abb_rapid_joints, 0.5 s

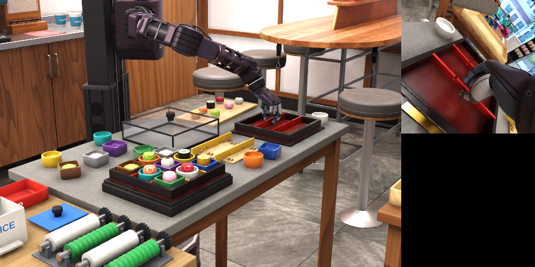R joints 87 48 -113 97 44 -59 90, 560 -233 35, -2 1 -100, 94 -35 -2, 16, tips 12 25 104, 20 53 105, 4 53 105, -8 35 53, -19 34 48. Torso joints 661. Base. Camera 628 -2088 607, -16 93 -32, 99 17 -1
MoveAbsJ [86.8,48.1,-112.8,96.9,44.3,-59.2,90.1], vmax, fine, tool0;
g_MoveTo 15.9;
Set_thumb [12.2,24.7,103.9];
Set_index [19.7,53.1,105.1];
Set_middle [4.2,53.3,104.7];
Set_ring [-8.2,34.6,53.0];
Set_little [-18.5,33.9,47.6];
Set_torso [660.8];
Set_base [0.0,0.0,0.0];

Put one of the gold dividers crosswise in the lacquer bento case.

MoveAbsJ [92.8,62.5,-114.6,102.6,46.8,-57.3,82.4], vmax, fine, tool0;
g_MoveTo 15.5;
Set_thumb [12.1,24.7,103.9];
Set_middle [4.7,53.4,104.7];
Set_ring [-8.2,33.6,55.0];
Set_little [-17.5,32.7,49.7];
Set_torso [659.7];
Set_base [0.1,0.0,0.0];
